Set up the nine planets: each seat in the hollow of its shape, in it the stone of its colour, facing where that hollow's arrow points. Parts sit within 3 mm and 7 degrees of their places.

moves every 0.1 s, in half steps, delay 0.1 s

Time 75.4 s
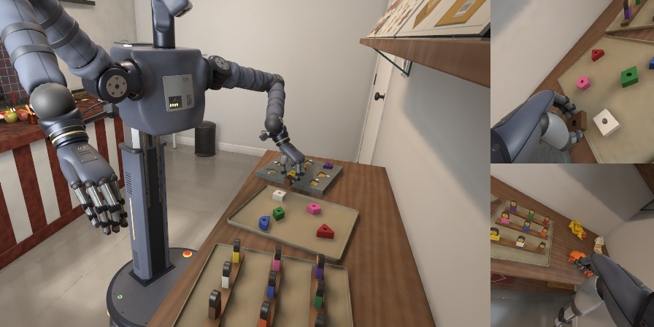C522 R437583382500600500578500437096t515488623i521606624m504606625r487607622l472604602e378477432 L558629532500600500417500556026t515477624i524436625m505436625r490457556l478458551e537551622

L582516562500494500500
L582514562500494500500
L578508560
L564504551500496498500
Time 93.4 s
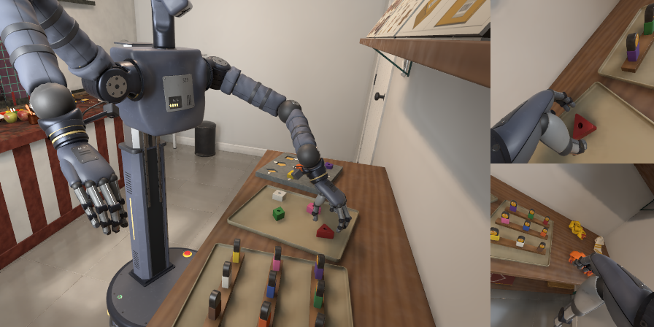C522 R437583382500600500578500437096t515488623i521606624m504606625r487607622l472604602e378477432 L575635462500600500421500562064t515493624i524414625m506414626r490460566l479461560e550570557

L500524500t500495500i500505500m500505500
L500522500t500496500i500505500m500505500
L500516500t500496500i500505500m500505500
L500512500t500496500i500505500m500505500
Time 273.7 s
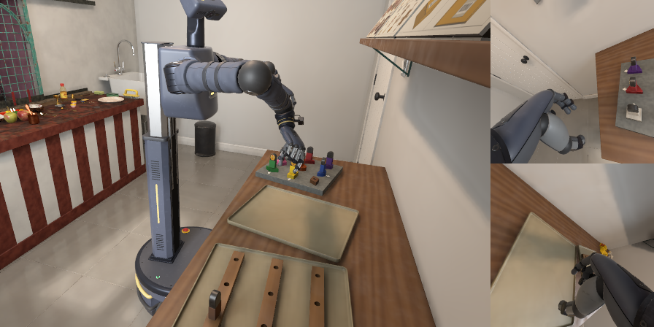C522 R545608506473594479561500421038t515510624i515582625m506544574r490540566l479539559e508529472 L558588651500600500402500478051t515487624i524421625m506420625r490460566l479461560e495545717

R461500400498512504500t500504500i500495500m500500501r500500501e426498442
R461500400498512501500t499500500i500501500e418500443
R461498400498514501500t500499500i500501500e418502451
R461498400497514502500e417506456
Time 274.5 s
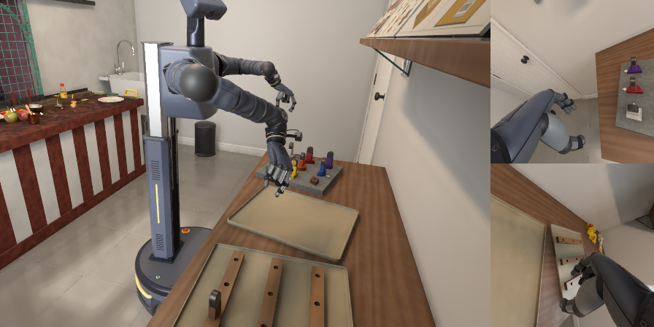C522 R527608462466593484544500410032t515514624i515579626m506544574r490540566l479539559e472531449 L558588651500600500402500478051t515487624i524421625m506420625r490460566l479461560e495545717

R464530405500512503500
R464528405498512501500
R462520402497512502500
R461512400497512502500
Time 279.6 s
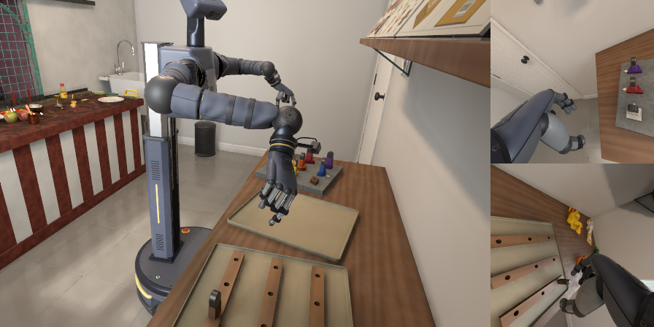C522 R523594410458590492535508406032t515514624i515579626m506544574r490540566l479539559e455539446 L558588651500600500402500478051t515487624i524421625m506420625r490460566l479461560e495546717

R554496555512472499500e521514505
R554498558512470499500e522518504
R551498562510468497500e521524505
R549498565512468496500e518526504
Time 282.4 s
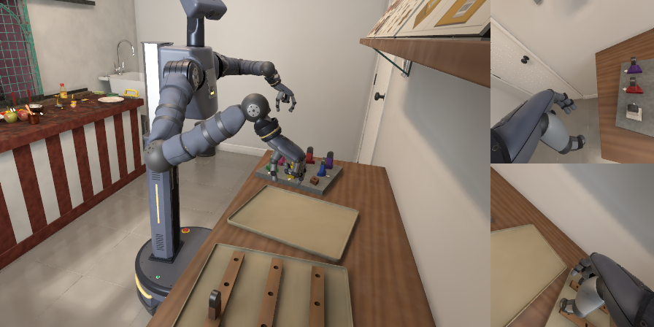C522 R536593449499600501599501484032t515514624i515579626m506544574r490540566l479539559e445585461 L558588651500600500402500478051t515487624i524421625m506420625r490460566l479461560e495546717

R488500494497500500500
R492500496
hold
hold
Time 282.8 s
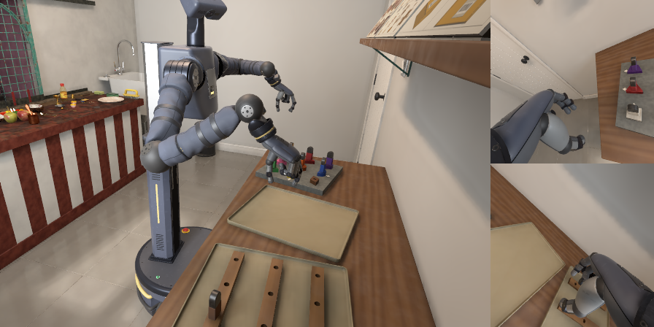C522 R533593447500600500599500484032t515514624i515579626m506544574r490540566l479539559e443586462 L558588651500600500402500478051t515487624i524421625m506420625r490460566l479461560e495546717

hold
R496498491500508500500
R488498479497516500500
R478500462496530501500
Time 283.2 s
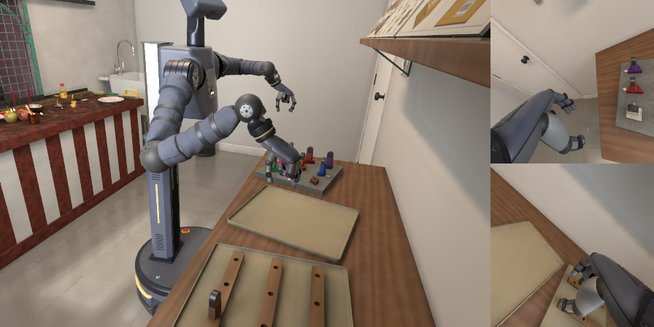C522 R532593445500600500598500480032t515514624i515579626m506544574r490540566l479539559e443586462 L558588651500600500402500478051t515487624i524421625m506420625r490460566l479461560e495546717

R468502444494544502500
R460500430492554503500
R454500422492558506500
R455502419491560509500
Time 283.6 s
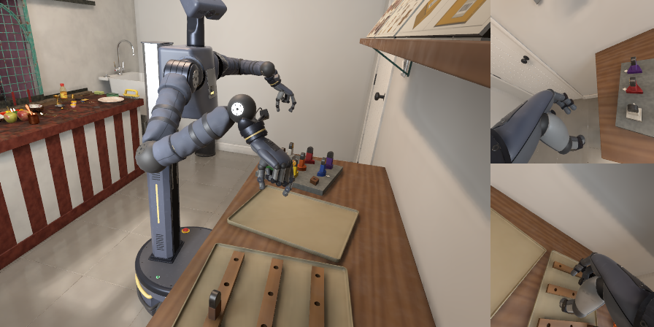C522 R523593430496600495582500443032t515514624i515579626m506544574r490540566l479539559e439586462 L558588651500600500402500478051t515487624i524421625m506420625r490460566l479461560e495546717

R453502418491562509500
R453506418491564509500
R455514417493562510500
R457532420495560511500
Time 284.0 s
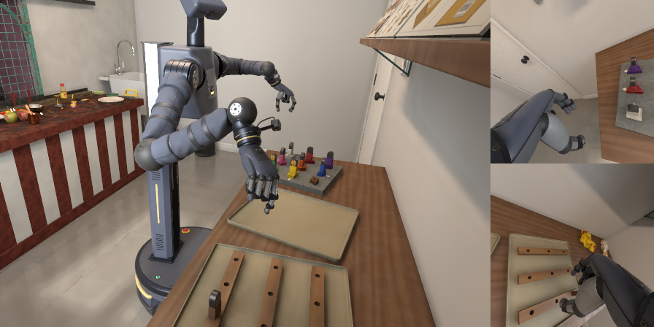C522 R514594414488599494552501414032t515514624i515579626m506544574r490540566l479539559e439584461 L558588651500600500402500478051t515487624i524421625m506420625r490460566l479461560e495546717

R458548421495558511500
R458558424495556511500
R459560426497554510500
R460560428499554508500
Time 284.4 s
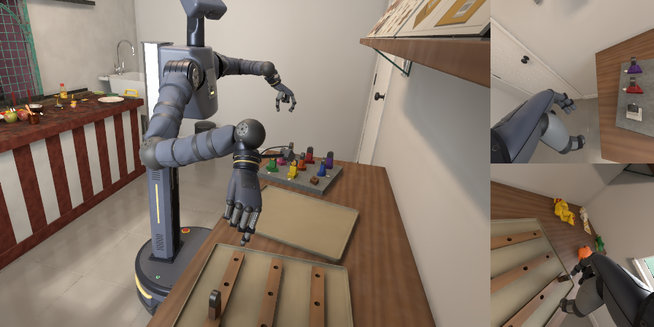C522 R503606395478598500505501400032t515514624i515579626m506544574r490540566l479539559e445582459 L558588651500600500402500478051t515487624i524421625m506420625r490460566l479461560e495546717

R462560426500554510500
R464552430500550510500
R467540440499542508500
R478528459499530506500
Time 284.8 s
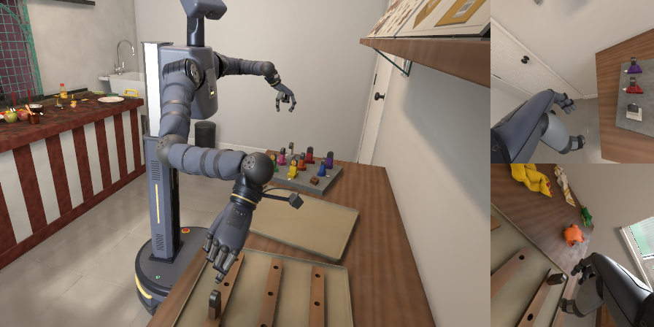C522 R495617380474596510468501405032t515514624i515579626m506544574r490540566l479539559e458578457 L558588651500600500402500478051t515487624i524421625m506420625r490460566l479461560e495546717

R486518478500516503500
R494510492498506501500
R499508498
hold
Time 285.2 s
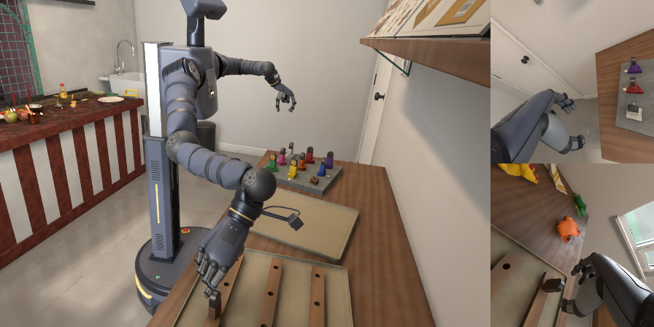C522 R493620378473596512461500408032t515514624i515579626m506544574r490540566l479539559e463576457 L558588651500600500402500478051t515487624i524421625m506420625r490460566l479461560e495546717

hold
hold
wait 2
R499508498t500505500i500495500
R500518497
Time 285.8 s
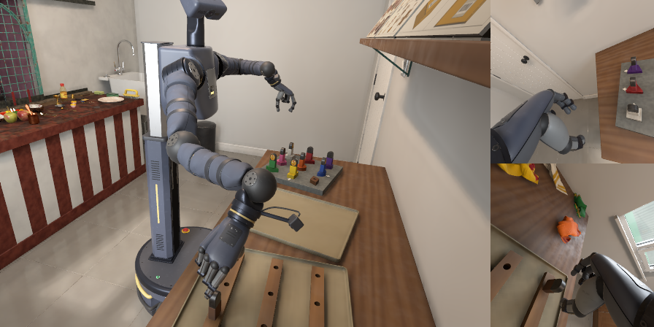C522 R493621377473596511461500408032t515514624i515579626m506544574r490540566l479539559e463576457 L558588651500600500402500478051t515487624i524421625m506420625r490460566l479461560e495546717

R502526499t500505500i500495500
R502530499t500504500i500494500
R499530498t500504500i500494500
R500524500t500504500i500494500
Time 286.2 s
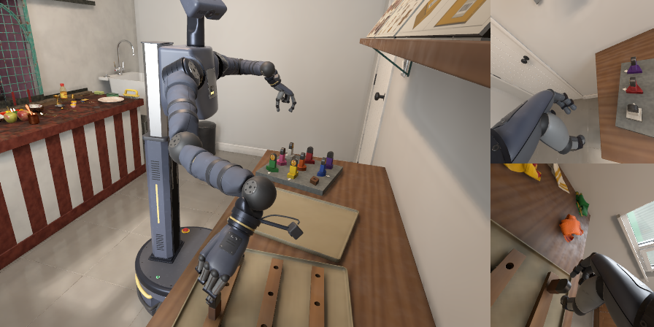C522 R493627377473596512461500408023t515520625i515572626m506543574r490540566l479539559e465577458 L558588651500600500402500478051t515487624i524421625m506420625r490460566l479461560e495546717

R500518500t500504500i500494500
R500512500t500505500i500494500
Rt500505500i500494500
Rt500505500i500498500
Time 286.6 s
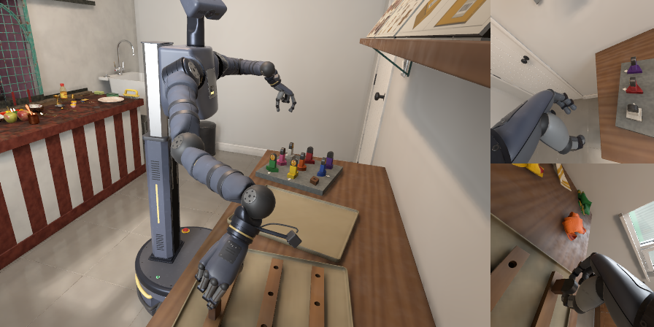C522 R493630377473596512461500408016t515524625i515566626m506543574r490540566l479539559e466578458 L558588651500600500402500478051t515487624i524421625m506420625r490460566l479461560e495546717

Rt500503499i500494498
Rt500509497i501488496m500500497r500500498l500501498
Rt501514496i503482495r500500497l500500497
Rt502517496i503484495m500500497r500500497
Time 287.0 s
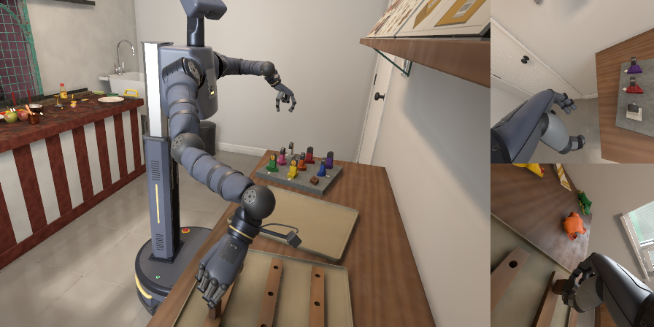C522 R493630377473596512461500408014t515525624i515564625m506544574r490540566l479539559e466578458 L558588651500600500402500478051t515487624i524421625m506420625r490460566l479461560e495546717

Rt501517496m500500497r500500497l500500497
R500490500501500502500m500500497r500500497
R501478502m500500497r500500497l501501498
R502466503500498500500m500500497r500500497l501501498
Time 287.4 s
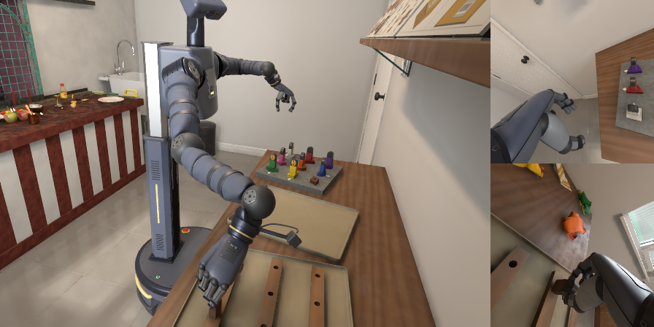C522 R493630377473595512461500408013t515526624i516563626m506544570r490540562l479539555e466578458 L558588651500600500402500478051t515487624i524421625m506420625r490460566l479461560e495546717

R503462508500494500500
R511470522500484500500t502516496m500500497r500501497l500500498
R520482542500470500500e442522502
R533488567500452500500m500500497l500501498
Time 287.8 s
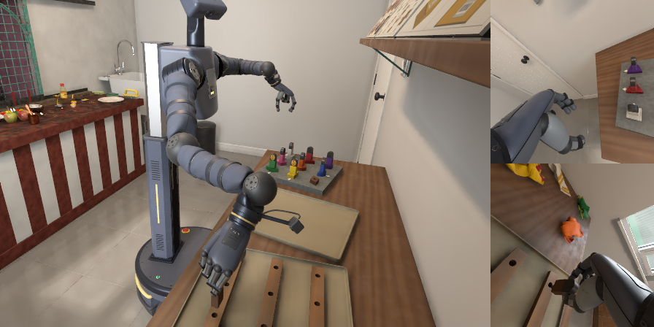C522 R495622381472595509470500405013t515526624i516563626m506544566r490541558l479540553e457580458 L558588651500600500402500478051t515487624i524421625m506420625r490460566l479461560e495546717

R542488586500438500500
R548490598503430500500m500501498r499501499l500501499
R551490602503426500500
R549490600502426499500
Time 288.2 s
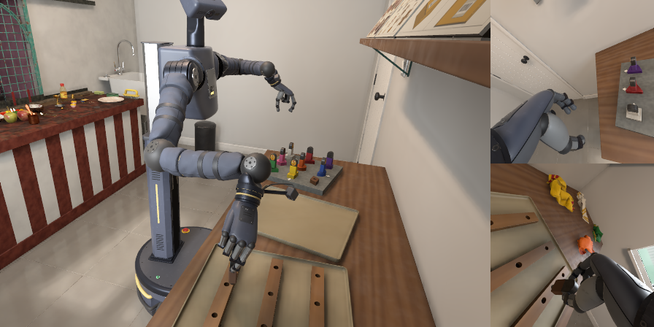C522 R503620396470595496511500401013t515526624i516563626m506544563r490541557l479541551e444584460 L558588651500600500402500478051t515487624i524421625m506420625r490460566l479461560e495546717

R549492600502426499500r500501499
R549494600503426500500e456496507
R549496600503426500500e462490502
R548498598502426499500e471490501
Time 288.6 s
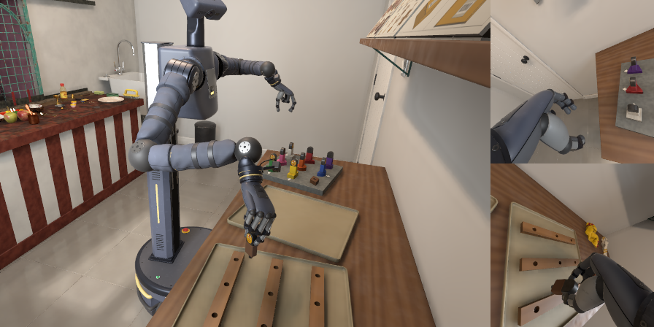C522 R514618418476595481562500422013t515526624i516563626m506545563r490542556l478541551e433586463 L558588651500600500402500478051t515487624i524421625m506420625r490460566l479461560e495546717

R548500598502426499500e479488498
R548500598502426499500
R548500598503426498500
R548500598503426498500
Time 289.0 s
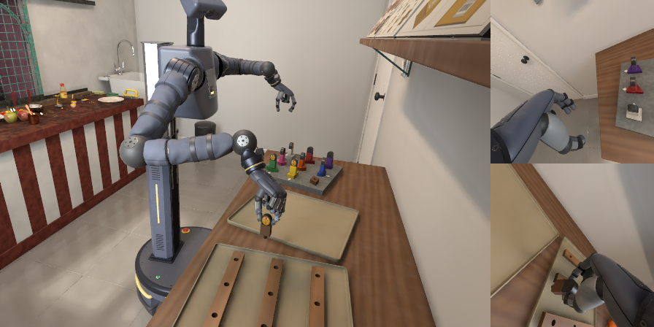C522 R527618442491595471597501474013t515526624i516563626m506545563r490542556l478541551e428581461 L558588651500600500402500478051t515487624i524421625m506420625r490460566l479461560e495546717

R549498595502426499500
R549496595502426499500
R550496594502426499500
R549498593502426499500e556486482
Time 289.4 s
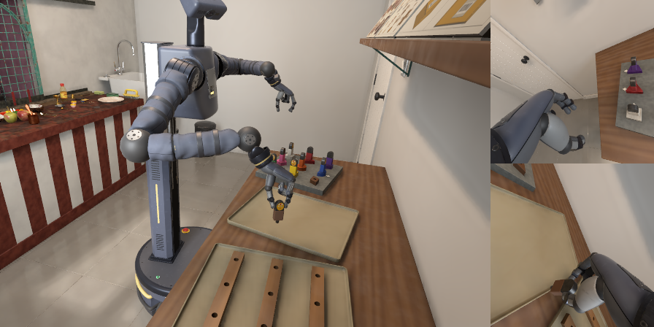C522 R537618464508595471595501530013t515526624i516563625m506545563r490542556l478541551e435574456 L558588651500600500402500478051t515487624i524421625m506420625r490460566l479461560e495546717

R549498593503426498500e566510497
R550498594503426498500e575528508
R552496593502426499500e587538519
R552496593503426500500e597542529
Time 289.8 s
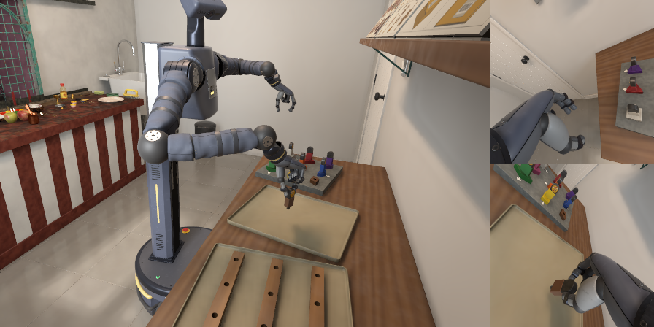C522 R548618485522596480565501576013t515526624i516563625m506545563r490542556l478541551e451579457 L558588651500600500402500478051t515487624i524421625m506420625r490460566l479461560e495546717

R552494593503426500500e606538537
R552494593502426499500
R552494593502426499500
R550494594502428499500
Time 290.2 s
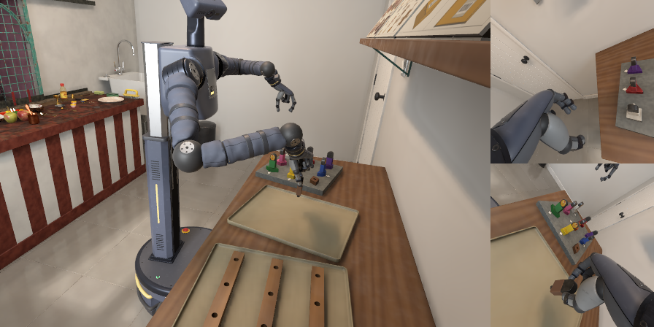C522 R560617506528596496513500599013t515526624i516563625m506545563r490542556l478541551e476586467 L558588651500600500402500478051t515487624i524421625m506420625r490460566l479461560e495546717

R550492594502428499500
R551492592500426500500
R552494593500426500500
R552494593500428500500
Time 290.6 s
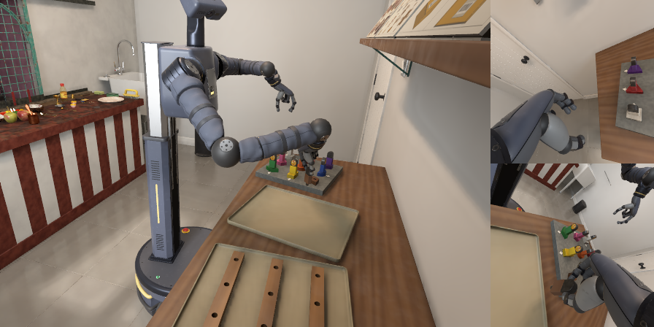C522 R570616525527596511465500594013t515526624i516563625m506545563r490542556l478541551e496585479 L558588651500600500402500478051t515487624i524421625m506420625r490460566l479461560e495546717

R550494590502432499500
R543496577502440499500t502517495
R534498562499452498500e568434592
R521504536499470498500e540450560
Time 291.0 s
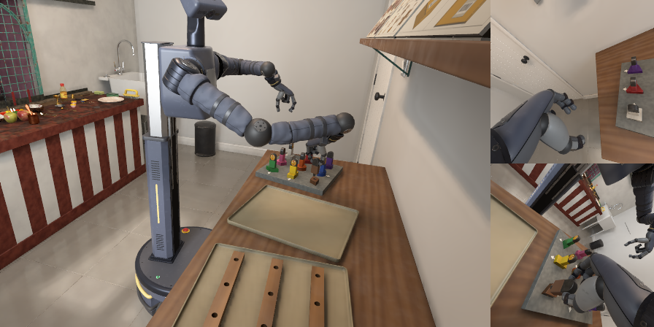C522 R580615545518596524423498563013t515526624i516563625m506545563r490542556l478541551e519574502 L558588651500600500402500478051t515487624i524421625m506420625r490460566l479461560e495546717

R510510515499486498500
R502514503
R500510500
hold
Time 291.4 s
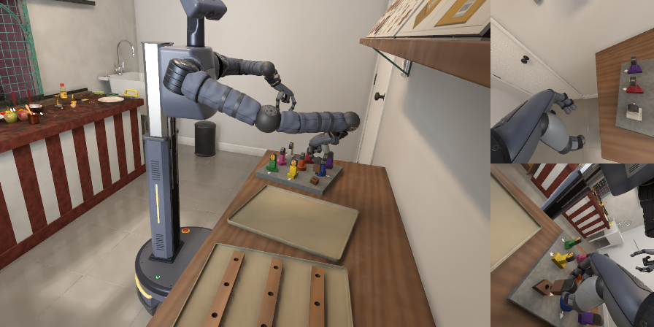C522 R583617551515596525414499551013t516526624i516563626m506545563r490542556l478541551e524567512 L558588651500600500402500478051t515487624i524421625m506420625r490460566l479461560e495546717

hold
hold
hold
hold
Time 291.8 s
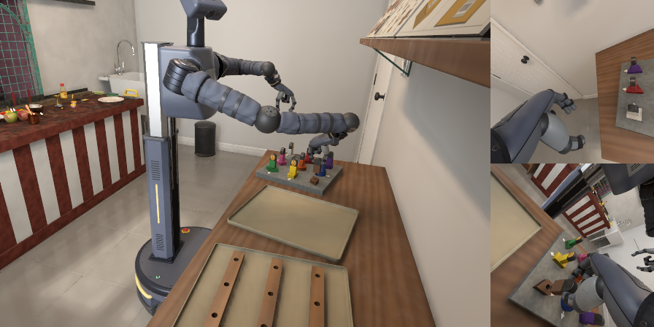C522 R583618551515596525414500551013t516526624i516563626m506545563r490542556l478541551e524567512 L558588651500600500402500478051t515487624i524421625m506420625r490460566l479461560e495546717

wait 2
R498506501501498502500
R498514504501496502500
R498516504
R497518502500498500500
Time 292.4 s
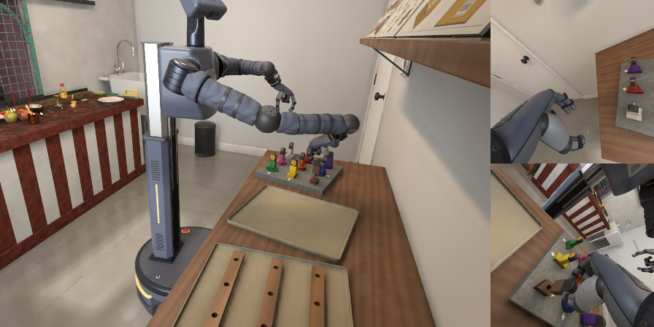C522 R583619551514596526414499550013t516526624i516563626m506545563r490542556l478541551e525567513 L558588651500600500402500478051t515487624i524421625m506420625r490460566l479461560e495546717

R498516501
R500514500
R500512500
R498510501
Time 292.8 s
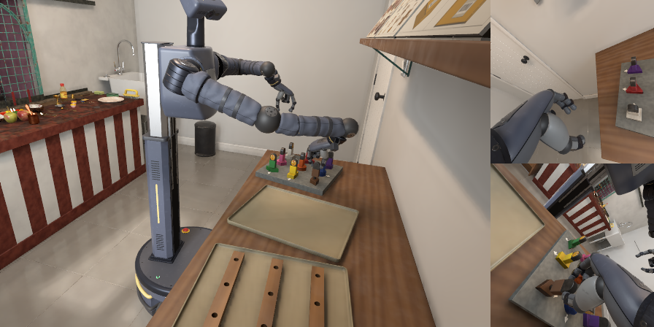C522 R583623551513596526413499549013t516526624i516563626m506545563r490542556l478541551e525568515 L558588651500600500402500478051t515487624i524421625m506420625r490460566l479461560e495546717

R498510501
R500510500
R499508498
R499504498
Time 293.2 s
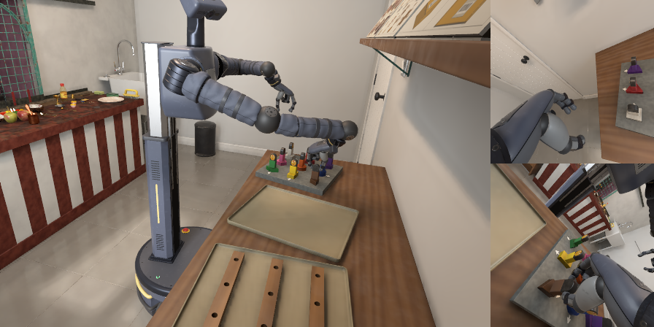C522 R583625552513596526413499549013t516526624i516563625m506545563r490542556l478541551e525568516 L558588651500600500402500478051t515487624i524421625m506420625r490460566l479461560e495546717

hold
R500504500
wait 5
Rt501508498i501492498
R500502500t500499500i500499500
Rt500499500i500502500
R500498500t500498500i500503500
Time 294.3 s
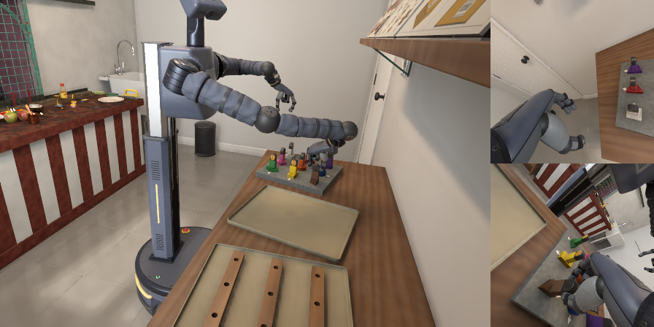C522 R583626551513596526413499549016t516524624i516564626m506545563r490542556l478541551e525568516 L558588651500600500402500478051t515487624i524421625m506420625r490460566l479461560e495546717

R500490500t500497500i500504500
R500478500t500492500i500509500m500499503r500499502l500499502
R500462500i500509500m500500506r500497503l501497503
R497452500500504500500t500497500m500500506r500499506l500498505
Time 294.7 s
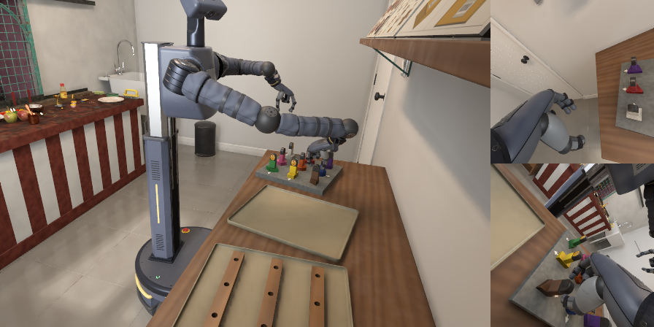C522 R583622551513596526413499549024t516519624i516571626m506544564r490542557l478541552e525568515 L558588651500600500402500478051t515487624i524421625m506420625r490460566l479461560e495546717

R494458499498512501500i499503500m500500506r500499504e490496463
R489468495497524502500m500499505r500500503l500500502e486504449
R483464493493538505500m500499504r500500502l501500502e475512434
R477454492492550506500m500500503r500500502
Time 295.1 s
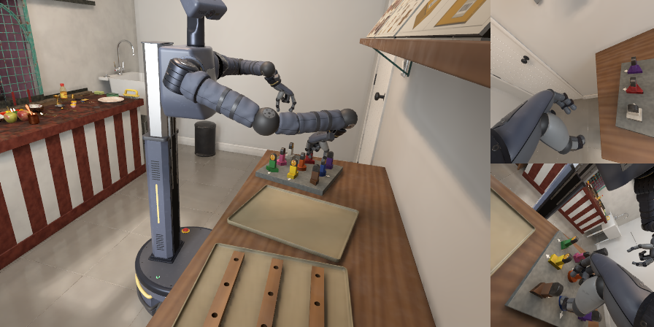C522 R581612551516597520424499564027t516518624i515576626m506543573r490540562l478539556e521569503 L558588651500600500402500478051t515487624i524421625m506420625r490460566l479461560e495546717

R476436490493558507500r500500502
R475426489493562510500r500500502l500500502
R473434490494562512500r500500502
R474448491497562512500
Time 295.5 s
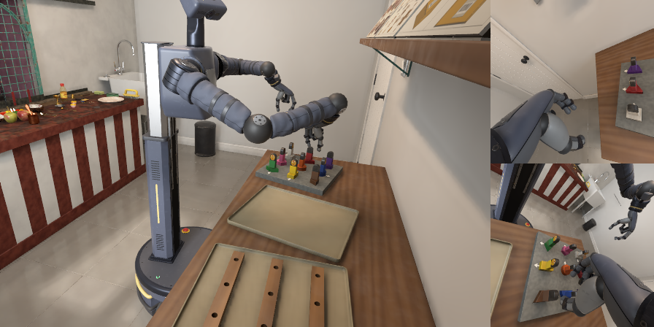C522 R575598548516599506460501592027t516518624i515576626m506544574r490540565l479539559e514570489 L558588651500600500402500478051t515487624i524421625m506420625r490460566l479461560e495546717

R476468490498562514500
R475486489499562513500
R475496489501562512500
R476500487502560513500
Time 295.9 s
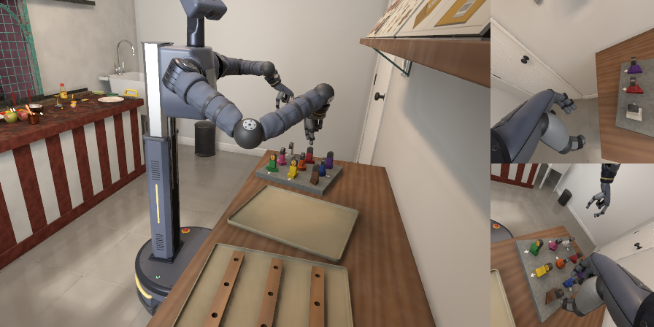C522 R569593545508600500507500600027t516518624i515576626m506544574r490540566l479539559e506572480 L558588651500600500402500478051t515487624i524421625m506420625r490460566l479461560e495546717

R480500490502554513500
R483500490503546510500
R488500494502532506500
R493500497502518503500
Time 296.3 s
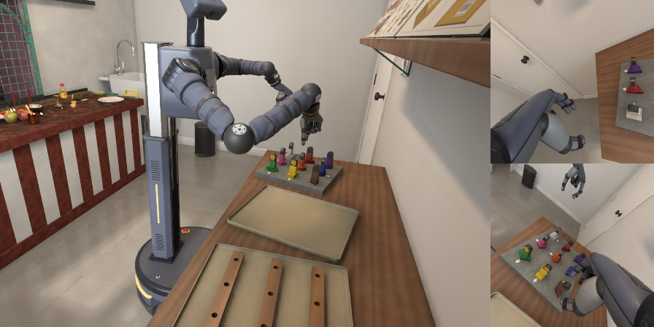C522 R565593543500600500540500592027t516518624i515576626m506544574r490540566l479539559e500574475 L558588651500600500402500478051t515487624i524421625m506420625r490460566l479461560e495546717

R497500500501508502500
hold
R500500500
hold
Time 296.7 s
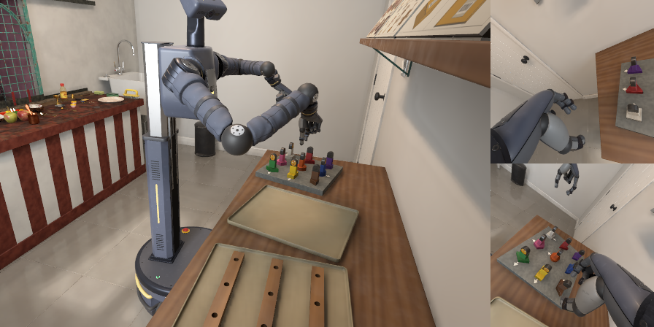C522 R565593543500600500543500590027t516518624i515576626m506544574r490540566l479539559e500574474 L558588651500600500402500478051t515487624i524421625m506420625r490460566l479461560e495546717

hold
hold
hold
hold
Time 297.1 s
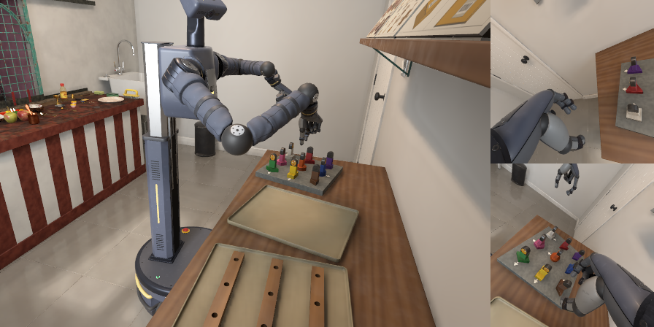C522 R565593543500600500543500590027t516518624i515576626m506544574r490540566l479539559e500574474 L558588651500600500402500478051t515487624i524421625m506420625r490460566l479461560e495546717

hold
hold
hold
hold
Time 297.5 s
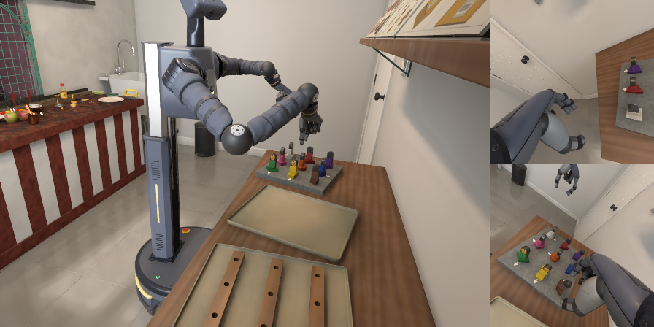C522 R565593543500600500543500590027t516518624i515576626m506544574r490540566l479539559e500574474 L558588651500600500402500478051t515487624i524421625m506420625r490460566l479461560e495546717

done
